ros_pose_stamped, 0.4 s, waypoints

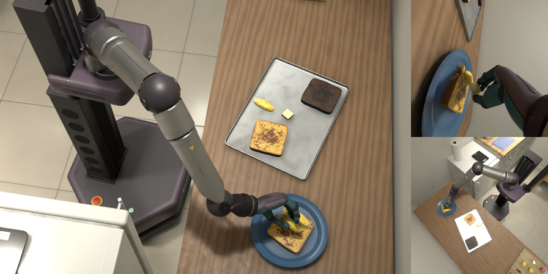R 699 -303 889, 73 -29 -62, 46 88 13, 15, tips 15 31 125, 21 62 126, 4 60 126, -13 55 121, -27 57 110. Base. Camera 629 -867 2355, -14 46 -88, 96 27 -2
pose: {position: {x: 0.6990, y: -0.3033, z: 0.8892}, orientation: {x: 0.242, y: 0.866, z: -0.045, w: 0.436}}
gripper: {position: 0.0154}
thumb: {thumb_x: 0.0148, thumb_y: 0.0305, thumb_z: 0.1249}
index: {index_x: 0.0213, index_y: 0.0617, index_z: 0.1261}
middle: {middle_x: 0.0037, middle_y: 0.0601, middle_z: 0.1258}
ring: {ring_x: -0.0128, ring_y: 0.0546, ring_z: 0.1215}
little: {little_x: -0.0273, little_y: 0.0566, little_z: 0.1096}
base: {forward: 0.0000, left: 0.0000, turn_left: 0.000}

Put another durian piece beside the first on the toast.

pose: {position: {x: 0.7076, y: -0.3088, z: 0.8676}, orientation: {x: 0.218, y: 0.873, z: -0.032, w: 0.436}}
gripper: {position: 0.0001}
thumb: {thumb_x: 0.0150, thumb_y: 0.0334, thumb_z: 0.1240}
index: {index_x: 0.0212, index_y: 0.0595, index_z: 0.1257}
middle: {middle_x: 0.0037, middle_y: 0.0587, middle_z: 0.1252}
ring: {ring_x: -0.0128, ring_y: 0.0544, ring_z: 0.1215}
little: {little_x: -0.0272, little_y: 0.0563, little_z: 0.1096}
base: {forward: 0.0000, left: 0.0001, turn_left: 0.000}
